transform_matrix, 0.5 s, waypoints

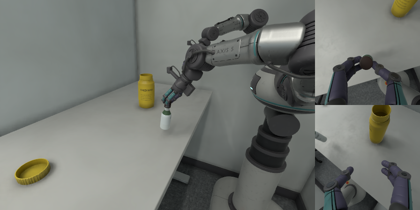R 403 -46 218, 43 37 -82, 65 -76 0, 48, tips 0 -30 96, 8 29 97, -8 29 97. L 371 267 147, 52 -14 -84, -33 -94 -5, 13, tips 0 11 95, 8 -15 96, -8 -13 96. Camera 206 709 336, 39 -83 -39, -90 -43 2
right matrix: 0.626 0.649 0.432 0.403 0.531 -0.761 0.373 -0.046 0.571 -0.004 -0.821 0.218; gripper: 0.048; thumb: 0.000 -0.030 0.096; index: 0.008 0.029 0.097; middle: -0.008 0.029 0.097
left matrix: 0.786 -0.332 0.521 0.371 -0.306 -0.942 -0.139 0.267 0.536 -0.050 -0.842 0.147; gripper: 0.013; thumb: 0.000 0.011 0.095; index: 0.008 -0.015 0.096; middle: -0.008 -0.013 0.096

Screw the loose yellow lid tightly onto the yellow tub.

right matrix: 0.621 0.654 0.432 0.404 0.535 -0.757 0.376 -0.045 0.573 -0.003 -0.820 0.218; thumb: 0.000 -0.030 0.095; index: 0.008 0.030 0.097
left matrix: 0.654 0.050 0.755 0.441 -0.095 -0.985 0.148 0.375 0.750 -0.168 -0.639 0.175; gripper: 0.000; thumb: 0.000 -0.015 0.078; index: 0.008 0.010 0.084; middle: -0.008 0.008 0.085
